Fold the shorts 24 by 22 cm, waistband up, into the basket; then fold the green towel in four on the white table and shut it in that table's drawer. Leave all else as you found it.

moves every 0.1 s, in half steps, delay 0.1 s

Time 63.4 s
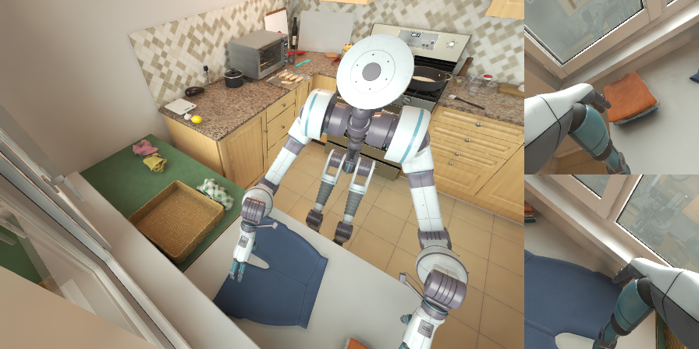C545 R476741360500600499452499412119t521486652i530630654m506630655e497753475 L608741292500600500548500588119t521514652i530370654m506370654e684746386

hold
E490496
E466488
E432476
E399464
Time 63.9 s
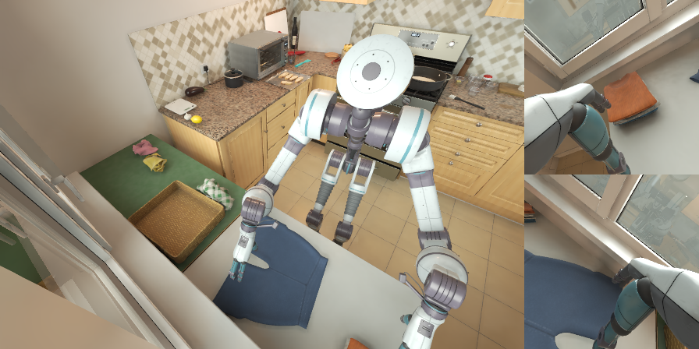C545 R476741360500600499452499412119t521486652i530630654m506630655e497753475 L609741292500600500548500588119t521514652i530370654m506370654e684746386

E377456
E371453
E382457
E409467
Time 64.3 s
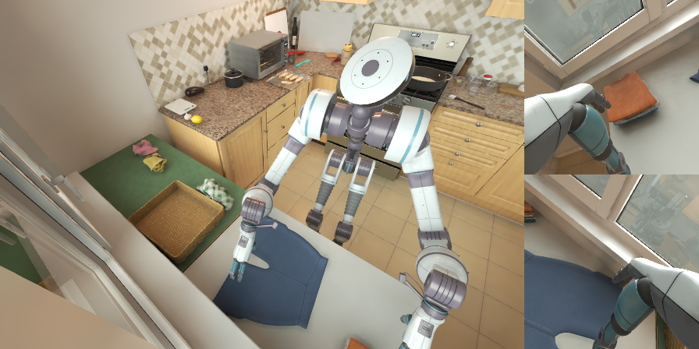C545 R476741360500600499452499412119t521486652i530630654m506630655e497753475 L609741292500600500548500588119t521514652i530370654m506370654e684746386

E445480
hold
hold
hold
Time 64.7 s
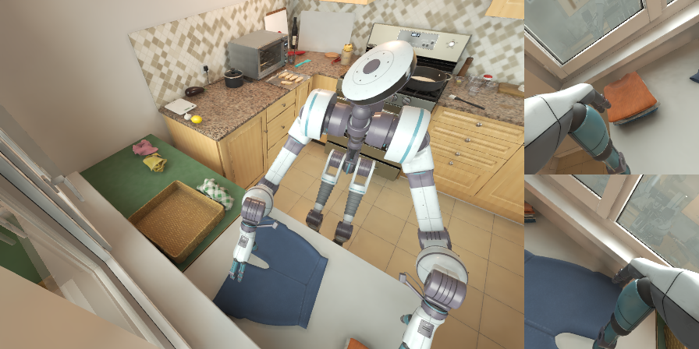C545 R476741360500600499452499412119t521486652i530630654m506630655e497753475 L609741292500600500548500588119t521514652i530370654m506370654e684746386

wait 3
E503500
E519502
E549505
E583509
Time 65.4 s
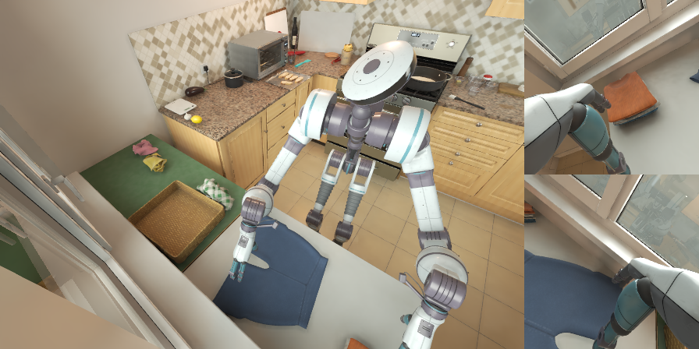C545 R476741360500600499452499412119t521486652i530630654m506630655e497753475 L609741292500600500548500588119t521514652i530370654m506370654e684746386

E614512
E632514
E637514
E625513
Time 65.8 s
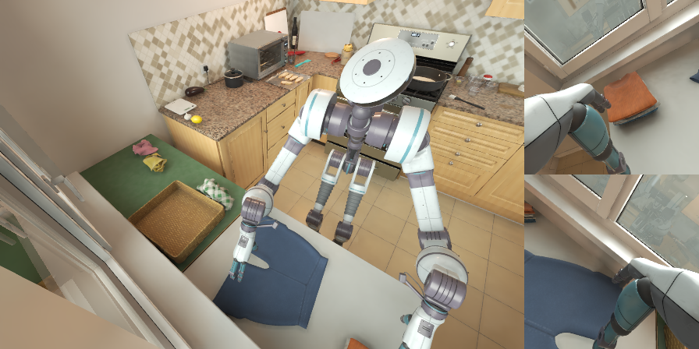C545 R476741360500600499452499412119t521486652i530630654m506630655e497753475 L609741292500600500548500588119t521514652i530370654m506370654e684746386

E600511
E564507
hold
hold
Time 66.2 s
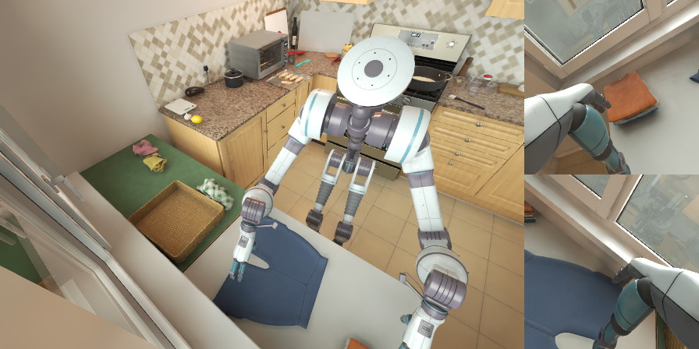C545 R476741360500600499452499412119t521486652i530630654m506630655e497753475 L609741292500600500548500588119t521514652i530370654m506370654e684746386

hold
hold
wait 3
B495498500
B486494500
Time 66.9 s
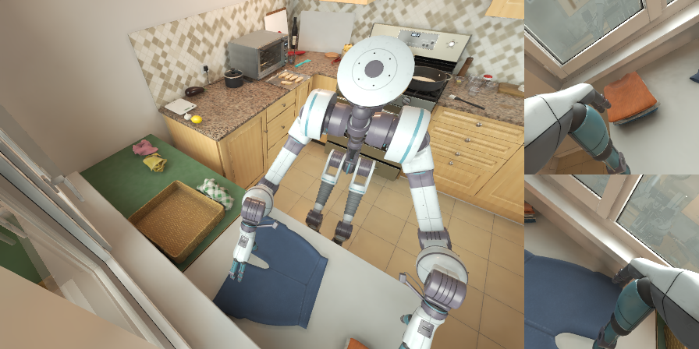C545 R476741360500600499452499412119t521486652i530630654m506630655e497753475 L609741292500600500548500588119t521514652i530370654m506370654e684746386

B474490500
B463485500
B453481500
B446479500
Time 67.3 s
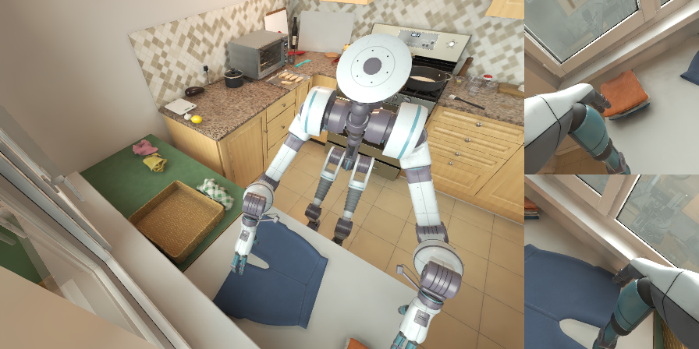C545 R477741369500600500452500412119t521486652i530630654m506630655e499753486 L610742301500600501548499588119t521514652i530370654m506370654e685746397

B442477500
B441476500
B441476500
B444478500
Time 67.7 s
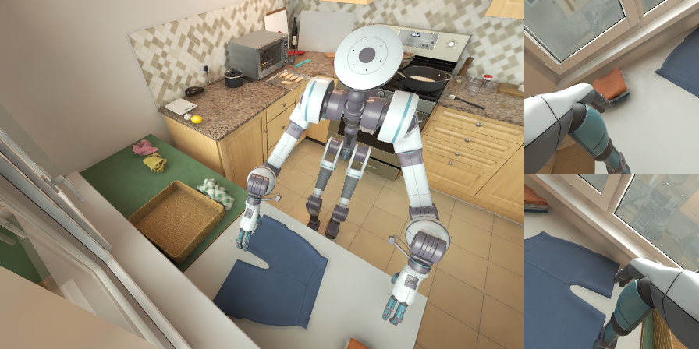C545 R480741396500600499452499412119t521486652i530630654m506630655e502753512 L613741328500600500548499588119t521514652i530370654m506370654e689746423

B449480500
B457483500
B466486500
B477491500
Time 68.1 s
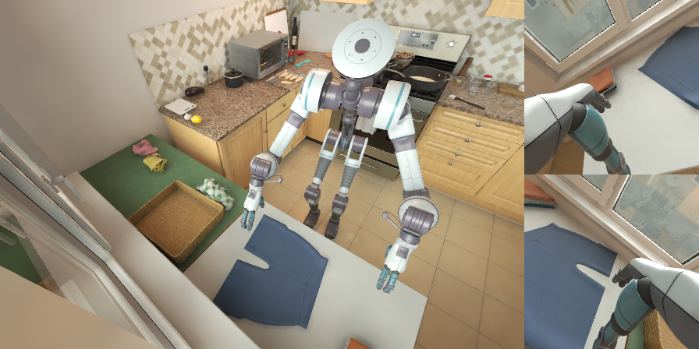C545 R483740420500600499452499412119t521486652i530630654m506630655e505753536 L616741352500600500548500588119t521514652i530370654m506370654e691746447

B489496500
hold
hold
hold
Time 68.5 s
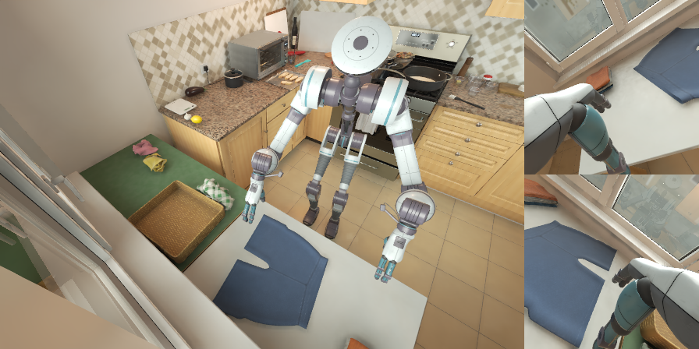C545 R484740427500600499452499412119t521486652i530630654m506630655e505753542 L616741359500600500548500588119t521514652i530370654m506370654e692746453

hold
hold
hold
hold
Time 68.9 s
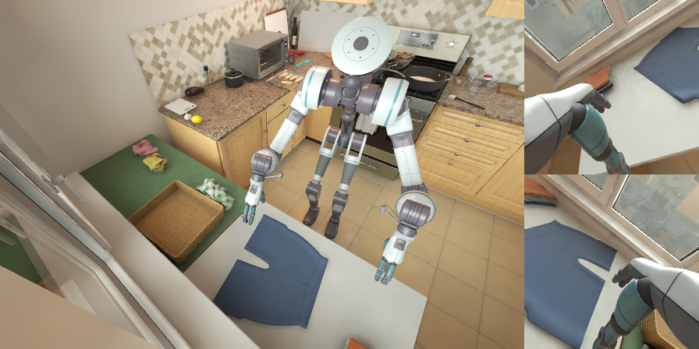C545 R484740426500600499452499412119t521486652i530630654m506630655e505753542 L616741358500600500548500588119t521514652i530370654m506370654e692746453

hold
hold
R506504503497490506500t500501500i500499500m500499500 L484504509493510499500t500499500i500501500m500501500
R512510505495478512500t500504501i500496501m500496500 L469510515487522498500t500496501i500504501m500504500
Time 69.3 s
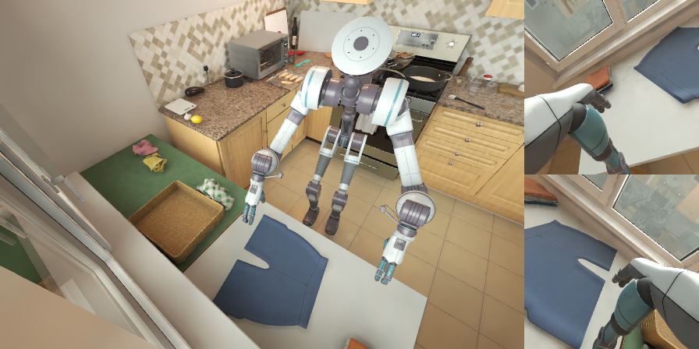C545 R484741426500600499452499412119t521486652i530630654m506630655e505753542 L616741358500600500548500588119t521514652i530370654m506370654e692746453

R513514507494474515500t500507501i500493501m500492500 L463514516485526497500t500493501i500507501m500508500
R510514506494474515500t500509501i500491501m500490500 L463512516485526497500t500491501i500509501m500510500
R513514507493474513500t500510500i500490500m500489500 L463512516485526497500t500490500i500510500m500511500
R513514507493474513500t500511500i500490500m500489500 L463512516485526497500t500489500i500510500m500511500
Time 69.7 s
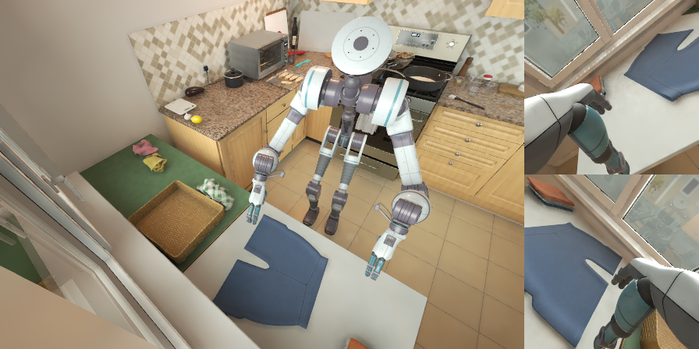C545 R486743427490599495468492405108t522493653i530622655m506623654e503754550 L609744361502599490562507578108t522506653i530378655m506377654e694747456

R513514507494474515500t500511500i500490500m500489500 L464514518486526499500t500489500i500510500m500511500
R511512508494474515500t500511500i500490500m500489500 L464514518486526499500t500489500i500510500m500511500
R513514507493474513500t500511500i500489500m500489500 L465512515486526499500t500489500i500511500m500511500
R510514506493474513500t500511500i500489500m500489500 L463512516486526499500t500489500i500511500m500511500
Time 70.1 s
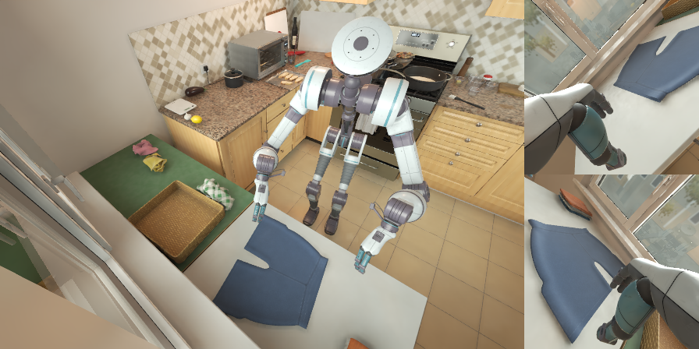C545 R488746428481597488489486402082t522507653i530609655m506609654e500753559 L601746364501598479576513563082t522493653i530391655m506391654e696748458

R510516506495474512500t500511500i500489500m500489500 L463514516485526497500t500489500i500511500m500511500
R511514508494474515500t500502500i500499500m500499500 L465514515485526497500t500498500i500501500m500501500
R513514507494474515500t500510499i500494499m500497499 L465514515486526499500t500490499i500506499m500503499
R513514507493474513500t500499500i500497500m500498500 L466514517486526499500t500501500i500503500m500502500
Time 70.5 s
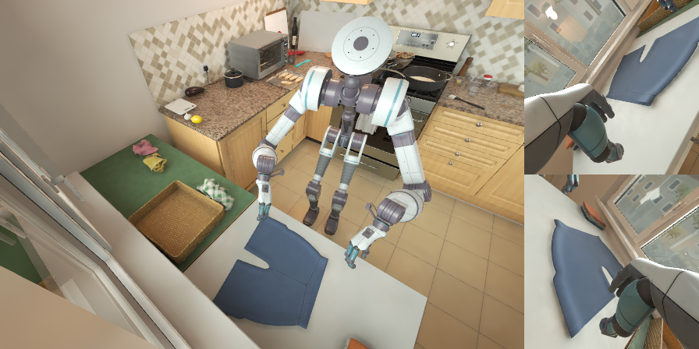C545 R490749429474594479509481402058t522518653i530597655m506597655e497752567 L593749367498595468587517546058t522481653i530403655m506403655e698747458

R510512506493474513500t500502500m500496500 L466514517484526500500t500498500m500504500
R511514508493474513500t500505500i500496500m500498500 L465514515486526499500t500495500i500504500
R511516508495474512500t501515498i500491498m500496499 L465514515485526497500t501485498i500509498m500504499
R510514506496474514500t500499500i500500499m499500500 L465512515485526497500t500501500i500500499m499500500e503496496
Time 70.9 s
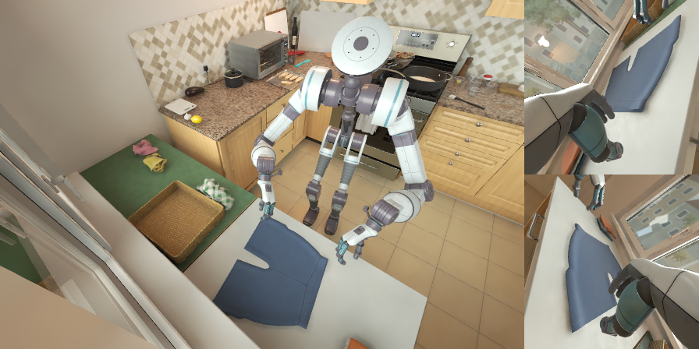C545 R493751430469590470530479407053t522521653i530594655m506595654e493748576 L586752370492590458595520526053t522479653i530406655m506405654e700746458

R508514507494474515500t500496500i500504500m500500501 L467514514486526499500t500504500i500496500m500500501
R511514508493474513500t499492501i500506501m500501501 L467514514486526499500t499508501i500494501m500499501
R511516508493474513500 L467514514485526497500
R508514507494474515500 L465512515485526497500
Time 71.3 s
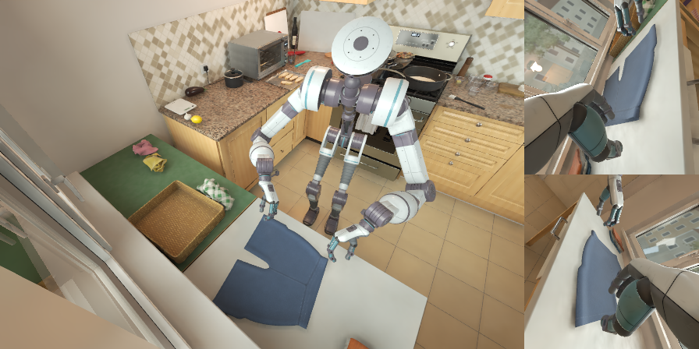C545 R495754431466585460550480416051t522523653i530594654m506594655e487743582 L578755373485585450598519505051t522477653i530406654m506406655e701745457

R508514507496474514500 L465514515486526499500
R510514506495474512500 L467514514486526499500
R511514508493474513500 L467514514486526499500
R509514509493474513500 L467512514486526499500
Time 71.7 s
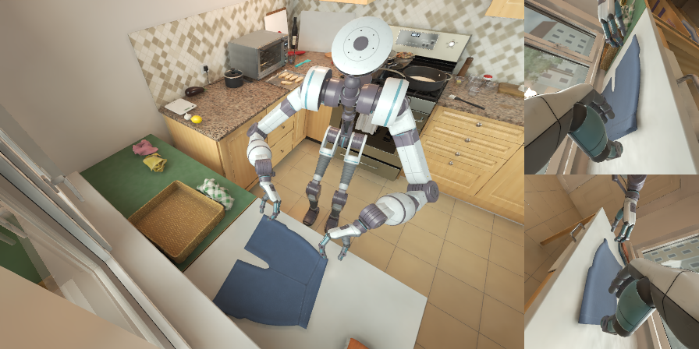C545 R497757432466580450567483427052t521522653i530594654m506594655e481737587 L570757375477580444597517484052t521478653i530406654m506406655e702743454

R508514507494474515500e473470513 L465514515486526496500
R508516507496474514500e475470509 L465514515486526496500
R508514507495474512500 L465514515485526497500
R507512505495476512500 L470512512486524499500
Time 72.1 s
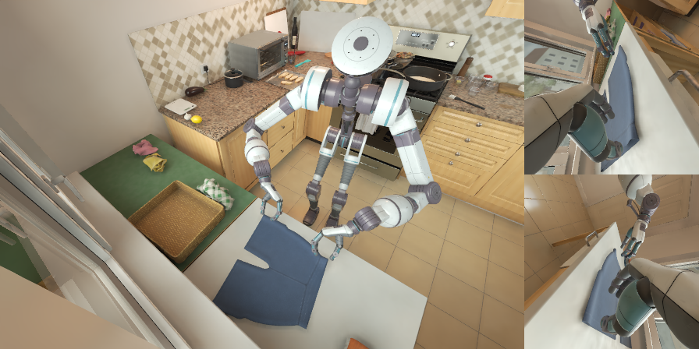C545 R499760434468574441581488442052t521522653i530594654m506594655e475730590 L562760378468574441593511464052t521478653i530406654m506406655e700740449

R505510504498484508500 L482508508493516499500
L494502501
hold
hold
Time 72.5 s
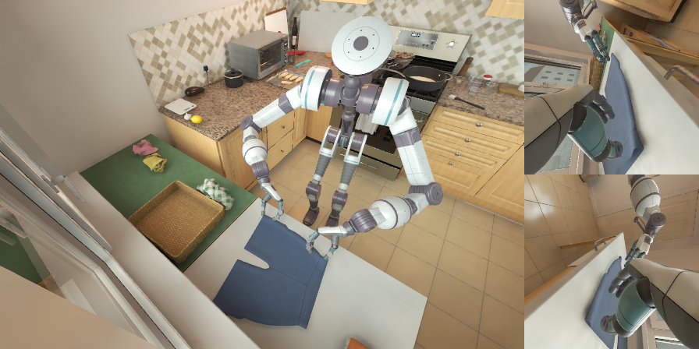C545 R500762434471570435588492453052t521522653i530594654m506594655e472726590 L557761380461570440588508453052t521478653i530406654m506406655e699738446

R500514496 L499514498
R497530490 L495530496
R497534490 L495536496
R497526495 L496526497
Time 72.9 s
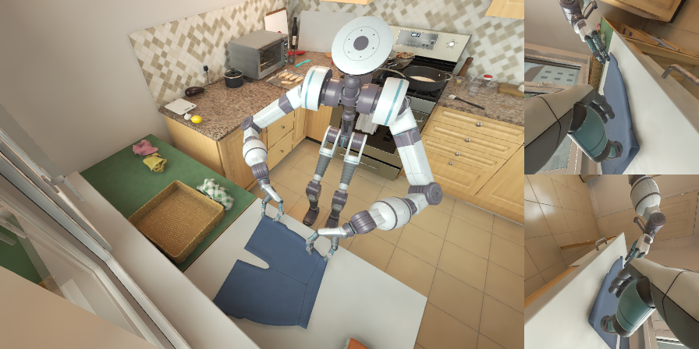C545 R500765433471571435588492453052t521522653i530594654m506594655e472727590 L557765380461571441588508453052t521478653i530406654m506406655e699739447

R501520497 L500520500
R500516500 L501516502
R500512500 L500512500
R500512500t501500500 L500508500e497508506
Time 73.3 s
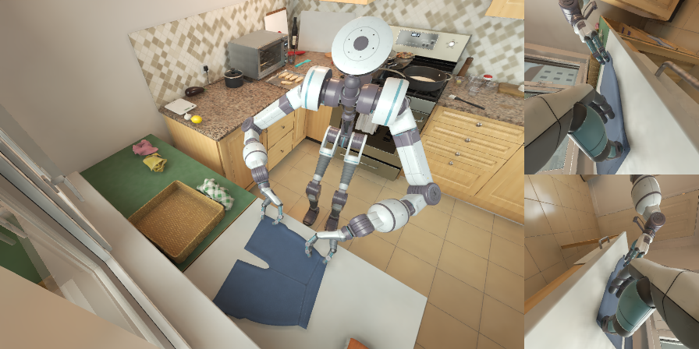C545 R500769432471570435588492453052t520522653i529594654m506594655e473728589 L557769379461571441588508453052t521478653i530406654m506406655e698740448

R500512500t502500500
Ri502500501 L497504499
Rt503500501
Rt504500501 L499502498t501500500
